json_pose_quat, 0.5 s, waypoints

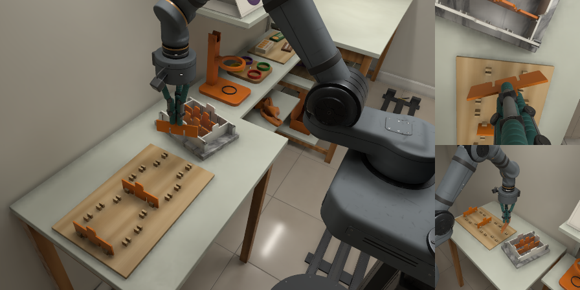R 598 44 958, 0 0 -100, -63 -78 0, 8. Camera 139 644 1535, 36 -66 -66, -85 -53 7
{"arm": {"position": [0.598, 0.044, 0.958], "rotation": [0.000, 0.943, -0.334, -0.003], "gripper": 0.008}}

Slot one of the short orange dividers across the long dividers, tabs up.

{"arm": {"position": [0.618, -0.061, 0.957], "rotation": [-0.001, 0.999, 0.033, -0.002], "gripper": 0.000}}
